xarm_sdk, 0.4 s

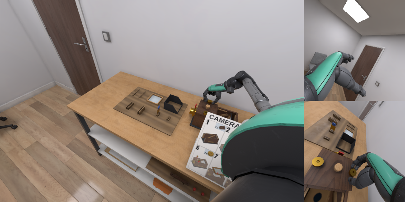R 414 -650 144, -1 0 -100, 96 29 -1, 29, tips 15 25 124, 24 69 125, 7 68 126, -10 41 65, -21 39 59. L 381 459 682, 69 -71 -15, -69 -58 -44, 96, tips 15 12 123, 21 -106 124, 4 -106 125, -13 -107 122, -28 -104 102. Base. Head -30 41. Camera 76 -42 667, 65 -37 -66, -50 -87 0
right.set_servo_cartesian([413.8, -649.7, 144.4, -179.4, -0.3, 106.9])
right.set_gripper_position(253)
right.move_thumb(14.9, 25.0, 124.4)
right.move_index(24.0, 68.8, 125.2)
right.move_middle(6.6, 68.3, 125.6)
right.move_ring(-10.0, 40.5, 65.1)
right.move_little(-21.2, 39.0, 59.1)
left.set_servo_cartesian([380.8, 459.2, 681.6, -108.9, -62.6, -118.9])
left.set_gripper_position(850)
left.move_thumb(15.0, 12.0, 123.1)
left.move_index(21.1, -105.6, 124.2)
left.move_middle(4.0, -106.2, 125.3)
left.move_ring(-12.6, -106.9, 121.5)
left.move_little(-28.1, -104.4, 102.2)
base.move(0.0, 0.0, 0.0)
head.move(-29.8, 41.1)

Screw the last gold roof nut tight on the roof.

right.set_servo_cartesian([414.1, -649.5, 145.9, -179.7, -0.6, 114.9])
right.move_thumb(14.8, 25.5, 124.3)
right.move_index(24.0, 68.5, 125.9)
right.move_middle(6.6, 69.3, 125.6)
right.move_ring(-10.0, 40.5, 65.9)
right.move_little(-20.9, 39.1, 58.9)
left.set_servo_cartesian([380.7, 459.5, 681.5, -108.9, -62.6, -118.9])
head.move(-29.6, 41.0)
